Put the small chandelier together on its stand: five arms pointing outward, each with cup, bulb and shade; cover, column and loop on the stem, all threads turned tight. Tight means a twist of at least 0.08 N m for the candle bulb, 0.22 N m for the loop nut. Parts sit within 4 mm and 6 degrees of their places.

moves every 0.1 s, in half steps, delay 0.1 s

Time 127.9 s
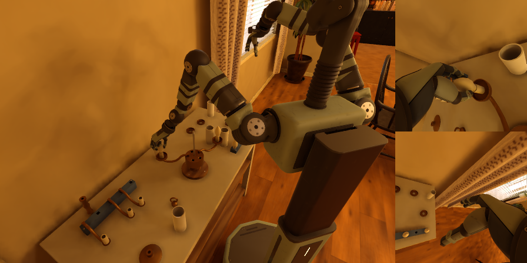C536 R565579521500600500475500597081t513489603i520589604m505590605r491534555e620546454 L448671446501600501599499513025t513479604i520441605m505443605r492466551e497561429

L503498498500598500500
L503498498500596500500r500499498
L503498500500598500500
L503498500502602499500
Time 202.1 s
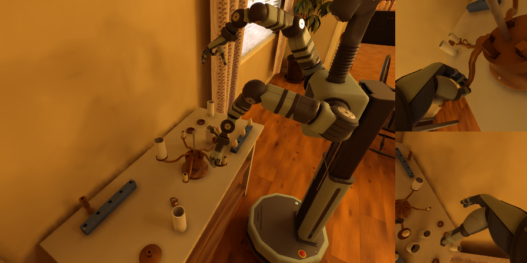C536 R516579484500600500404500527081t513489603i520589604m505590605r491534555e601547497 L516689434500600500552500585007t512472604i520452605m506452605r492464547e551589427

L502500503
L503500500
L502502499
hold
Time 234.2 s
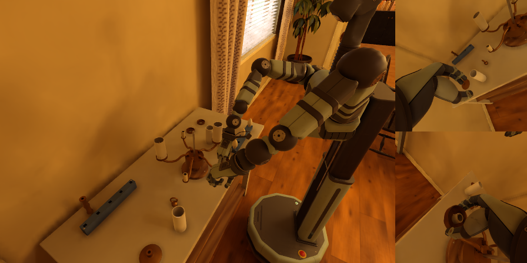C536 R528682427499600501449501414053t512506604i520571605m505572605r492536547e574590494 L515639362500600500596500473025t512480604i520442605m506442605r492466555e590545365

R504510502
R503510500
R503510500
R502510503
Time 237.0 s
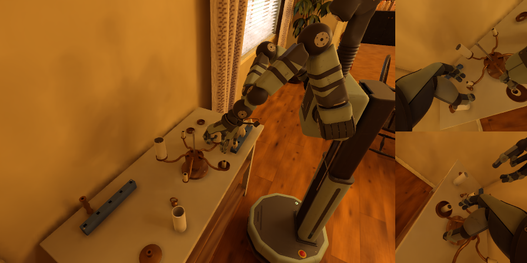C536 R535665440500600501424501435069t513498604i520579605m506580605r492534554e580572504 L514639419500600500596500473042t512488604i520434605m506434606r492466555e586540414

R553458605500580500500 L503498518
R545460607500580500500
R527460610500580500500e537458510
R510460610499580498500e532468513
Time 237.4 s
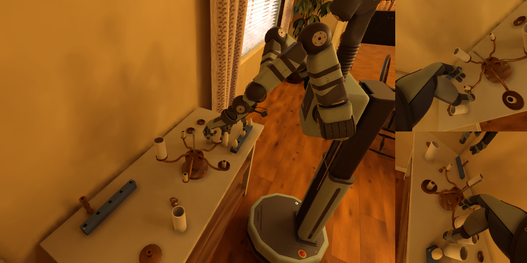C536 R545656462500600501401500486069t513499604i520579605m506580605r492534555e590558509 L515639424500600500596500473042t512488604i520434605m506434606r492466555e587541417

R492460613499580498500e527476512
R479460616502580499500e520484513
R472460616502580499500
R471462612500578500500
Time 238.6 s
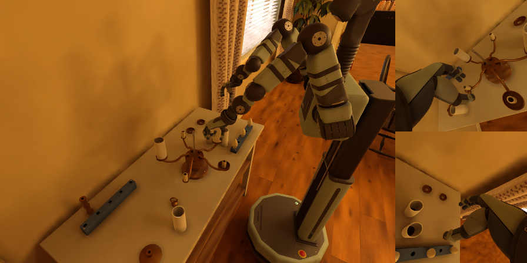C536 R537638511500600500451500587069t513499604i520579605m506580605r492534555e597552513 L514639424500600500596500473042t512488604i520434605m506434606r492466555e587541417

hold
hold
R502500499
R500500497
hold
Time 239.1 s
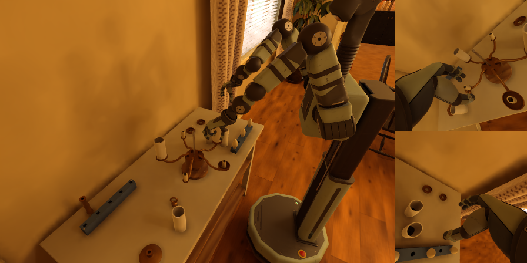C536 R537639511500600500451500587069t513499604i520579605m506580605r492534555e597552513 L514639424500600500596500473042t512488604i520434605m506434606r492466555e587541417

hold
R504500499
hold
B500500495
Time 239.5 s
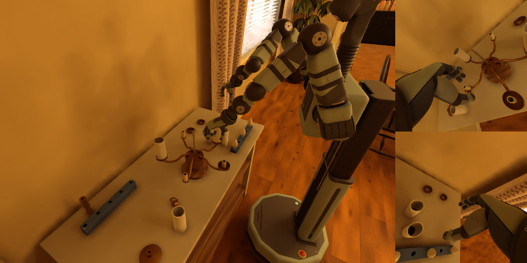C536 R537639511500600500451500587069t513499604i520579605m506580605r492534555e596552513 L514639424500600500596500473042t512488604i520434605m506434606r492466555e587541417

B500500482
B500500464
B500500448
B500500440
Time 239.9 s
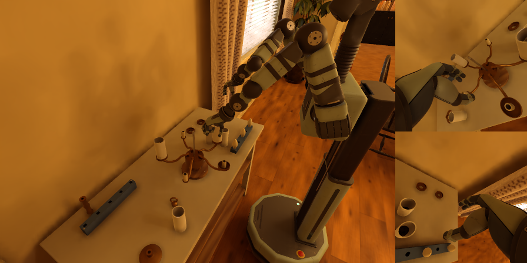C536 R542639518500600500457500590069t513499604i520579605m506580605r492534555e600552515 L513639433500600500594500466042t512488604i520434605m506434606r492466555e586541420

B500500440
B500500447
B500500461
B500500480
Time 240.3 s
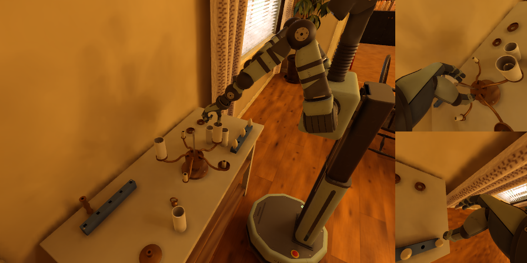C536 R556639536500600500473500596069t513499604i520579605m506580605r492534555e613552522 L514639457500600500587500451042t512488604i520434605m506434606r492466555e583541431

hold
hold
hold
hold
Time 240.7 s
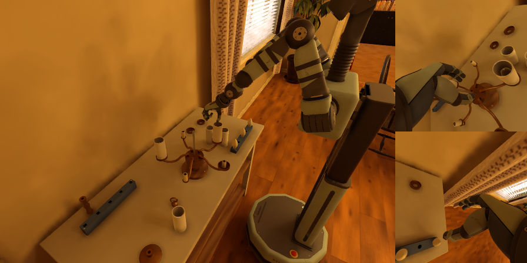C536 R557639537500600500475500597069t513499604i520579605m506580605r492534555e616552524 L514639459500600500586500449042t512488604i520434605m506434606r492466555e582541434

hold
R508498514 L513506500
R514498529 L524516499
R522498553 L543530501
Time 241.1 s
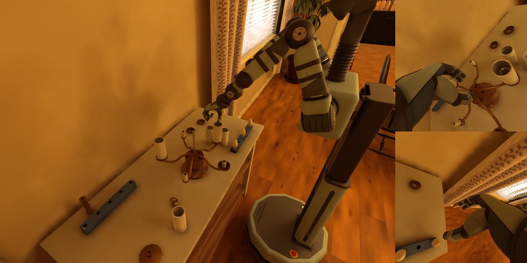C536 R558639540500600500475500597069t513499604i520579605m506580605r492534555e617552525 L516640459500600500586500449042t512488604i520434605m506434606r492466555e583541434

R528500571 L560544503e501504512
R532500583 L577558503e491506504
R530498580 L588568504e479512508
R523498560 L587574513e471524524
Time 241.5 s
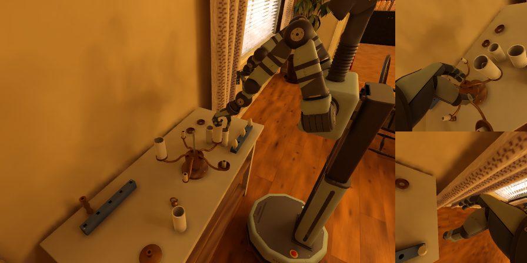C536 R564639554500600500475500597069t513499604i520579605m506580605r492534555e623552533 L528650459500600500586500449042t512488604i520434605m506434606r492466555e583542435

R516498538 L578576524e465538544
R509500518 L564578542e463554560
L553578558500502500500e464566569
L543576575e458578564
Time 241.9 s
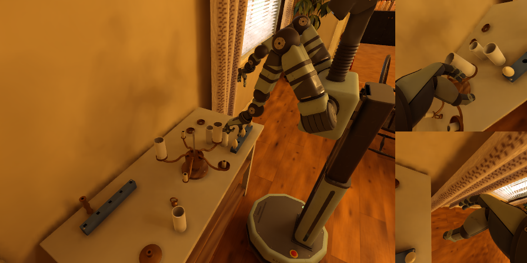C536 R566639562500600500475500597069t513499604i520579605m506580605r492534555e627553538 L543667466500600500586500449042t512488604i520434605m506434606r492466555e576549444

L532572583e448584551
L523564575e450582537
L517552557e460572527
L513534538e471552514
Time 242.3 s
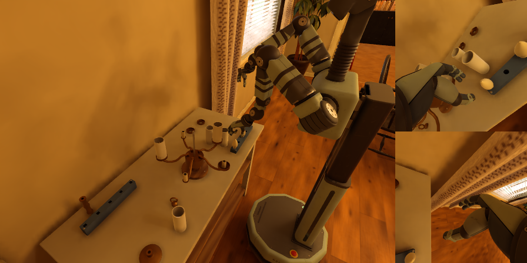C536 R566639562500600500475500597069t513499604i520579605m506580605r492534555e627553538 L550682483501600500586499449042t512488604i520434605m506434606r492466555e567566455

L508518521e483532508
L504510509e486520501
L504504505e485514496
R500498497
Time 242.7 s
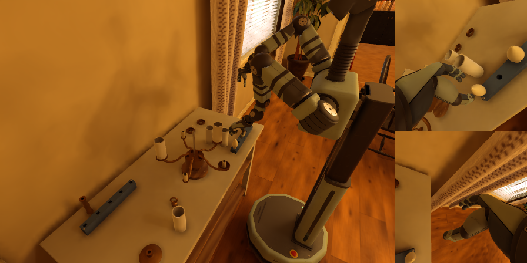C536 R566639562500600500475500597069t513499604i520579605m506580605r492534555e627553538 L551686488500600500586500449042t512488604i520434605m506434605r492466555e563574458

hold
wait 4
L500500497
R501496494
L500500497
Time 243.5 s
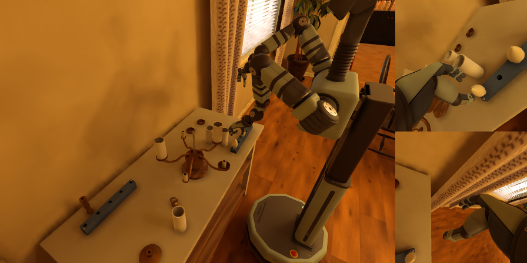C536 R566639562500600500475500597069t513499604i520579605m506580605r492534555e627553538 L551686488500600500586500449042t512488604i520434605m506434606r492466555e562574457

hold
hold
L499506496e489512496
L496518495501500502500e479526496
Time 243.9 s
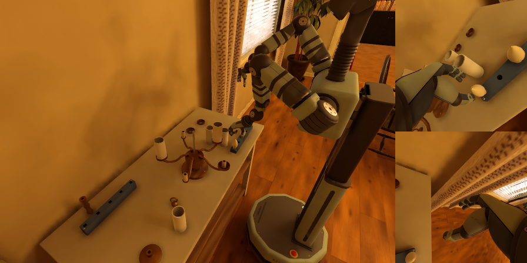C536 R566638561500600500475500597069t513499604i520579605m506580605r492534555e627552538 L551686488500600500586500449042t512488604i520434605m506434606r492466555e562574457

L496536495e472546499
L498550494503500500500e472558503
L499554496e474562502
L500552497e472564496
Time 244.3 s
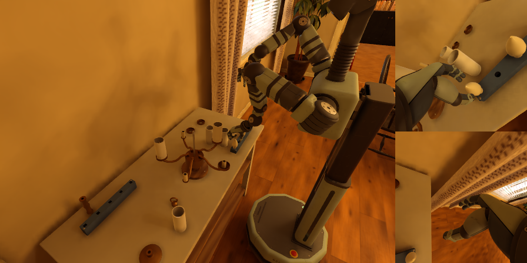C536 R566638562500600500475500597069t513499604i520579605m506580605r492534555e627552538 L550695487500600501586501449042t512488604i520434605m506434606r492466555e557583457

L502538496e483546498
L503522498e493526500
L502508499
hold
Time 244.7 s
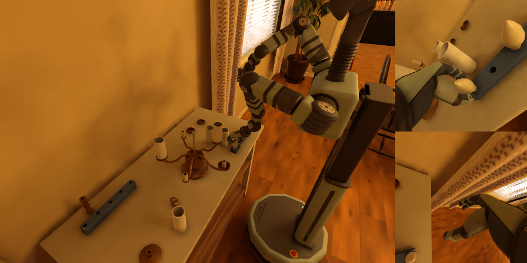C536 R566638561500600500475500597069t513499604i520579605m506580605r492534555e627552538 L550702487500600501586501449042t512488604i520434605m506434606r492466555e553592457

hold
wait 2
Lt500495500i500504500m500504500
Lt500492500i500507500m500507500
Lt500489500i500510500m500510500
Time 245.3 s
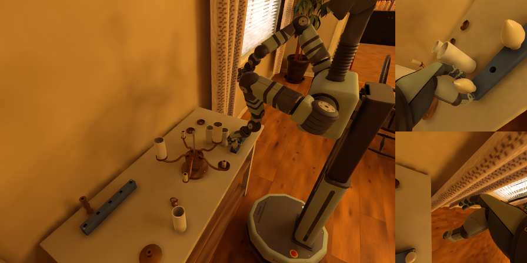C536 R566638561500600500475500597069t513499604i520579605m506580605r492534555e627552538 L550702487500600501586501449037t512485605i520436606m506436606r492466555e553593457

Lt500495500i500506500m500506500
Lt500501500i500501500m500501500
Lt501494498i499503499m500502498
Lt501487497i499506499m500505498r500500498
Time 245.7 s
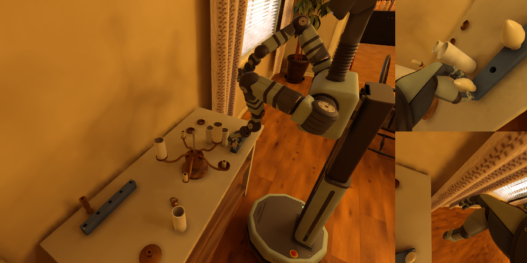C536 R566638561500600500475500597069t513499604i520579605m506580605r492534555e627552538 L550702487500600501586501449028t512482605i520441606m506441606r492466555e553593457

Lt502483496i499508498m499507498
L502492499r500500498
L502482499t501484496i499509498m500508498r500500498
L500464497r500500498
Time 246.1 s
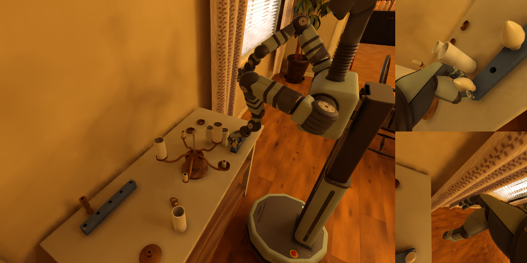C536 R566638562500600500475500597069t513499604i520579605m506580605r492534555e627552538 L550700487500600501586501449025t513480604i520442606m505442605r492466553e553591457

L501444494500498500500r500500498
L500426487498488501500
L498408477500474500500r500500498
L494398459500458500500
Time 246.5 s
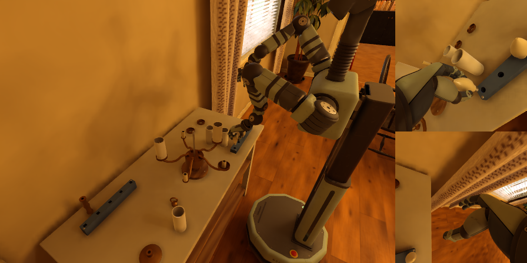C536 R566638561500600500475500597069t513499604i520579605m506580605r492534555e627552538 L550688486500600501589501454025t512480604i520442606m506443605r492466551e555582455

L491396442500440500500
L486400428498424501500r500499498
L479408418498412501500
L463424418500408500500
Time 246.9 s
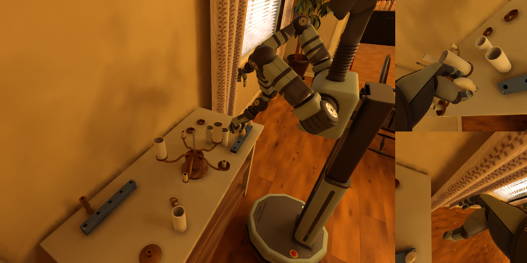C536 R566638561500600500475500597069t513499604i520579605m506580605r492534555e627552538 L547667473499600501600501500025t512480604i520442606m506443605r492465548e561565449

L444444425499408498500e502464456
L420464443499408498500r499499499e491490472
L400482463499408498500e476520495
L396496481499414498500e480538523
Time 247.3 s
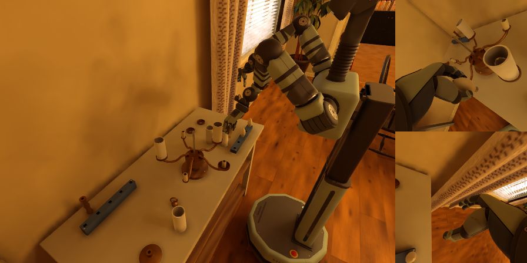C536 R566638561500600500475500597069t513499604i520579605m506580605r492534555e627552538 L533656459500600500578500563025t512480604i520442606m506443605r491464547e561556439

L402500496498428501500e485550544
L425498506500444503500e490552547
L450498507501462502500e498540541
L472498503501480502500e504526532
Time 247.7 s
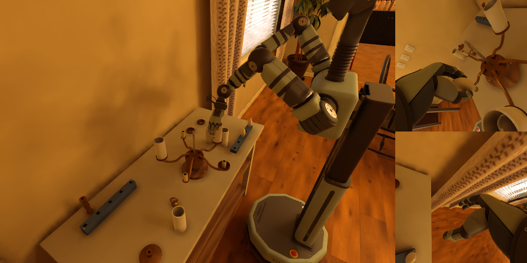C536 R566639562500600500475500597069t513499604i520579605m506580605r492534555e627552538 L514656459500600500538500592025t512480604i520442606m506443605r491464547e558565445

L490498500
hold
L502498499500500500500
hold
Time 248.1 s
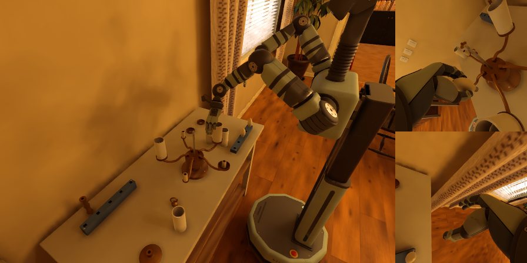C536 R566638561500600500475500597069t513499604i520579605m506580605r492534555e627552538 L512656459500600500533500594025t512480604i520442606m506443605r491464547e558568449

hold
B500500505
B500500518
L502500496 B500501536
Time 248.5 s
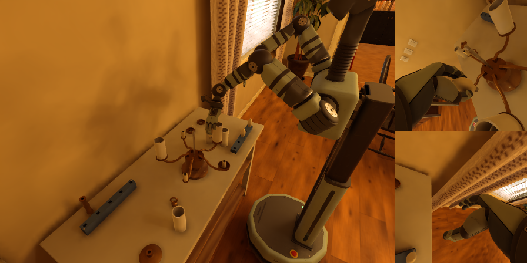C536 R565638561500600500474500597069t513499604i520579605m506580605r492534555e627552538 L512656458500600500532500595025t512480604i520442606m506443605r491464547e559568449

R499498496 B500501552
B500501560
B500501560
B500501553
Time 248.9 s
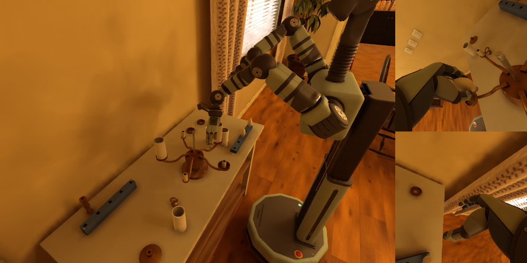C536 R547638546500600500459500591069t513499604i520579605m506580605r492534555e614552534 L510656437500600500517500598025t512480604i520442606m506443605r491464547e558568436

B499501539
B499500520
hold
hold
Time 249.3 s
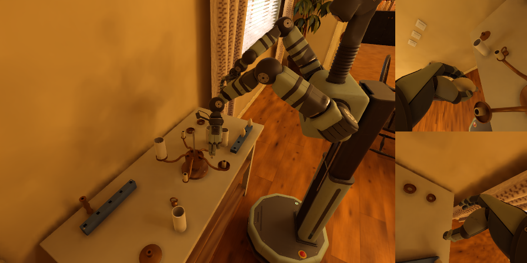C536 R538638535500600500451500587069t513499604i520579605m506580605r492534555e604552528 L512656422500600500508500600025t512480604i520442606m506443605r491464547e560568425

hold
hold
hold
hold
